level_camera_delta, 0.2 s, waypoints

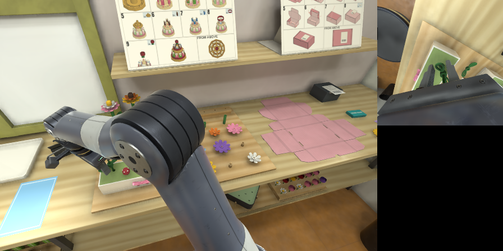R -291 511 361, 5 99 11, -86 -1 51, 31. Base. Head -14 41. Camera 634, 0 66 75, 100 0 0

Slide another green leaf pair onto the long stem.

R500500500499502500500 B500500500 E501500
